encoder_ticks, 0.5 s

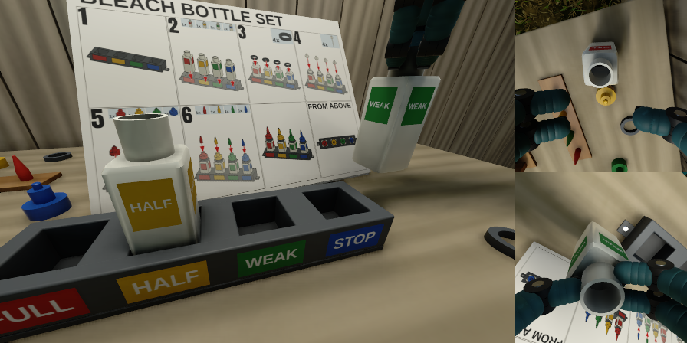R joints 129 75 -84 123 113 -84 -70, 403 -153 163, -3 4 -100, -81 58 4, 21, tips 0 -21 129, 12 17 131, -12 18 131. L joints 115 87 -84 46 -80 101 -19, 526 602 187, -3 0 -100, 100 -7 -3, 44, tips 0 31 129, 12 -30 130, -12 -30 130. Torso joints 390. Base. Head 0 25. Camera 189 0 148, 91 0 -42, 0 -100 0
3512,2902,1096,3450,3329,1089,1254,21,0,-21,129,12,17,131,-12,18,131,3354,3043,1095,2571,1140,3195,1830,44,0,31,129,12,-30,130,-12,-30,130,390,0,0,2048,2048,2327

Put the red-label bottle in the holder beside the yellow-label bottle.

3591,2698,1107,3464,3364,1148,1497,6,0,-14,126,12,11,128,-12,11,128,3353,3043,1096,2571,1140,3194,1830,44,0,32,129,12,-30,130,-12,-30,130,390,0,0,2048,2047,2327
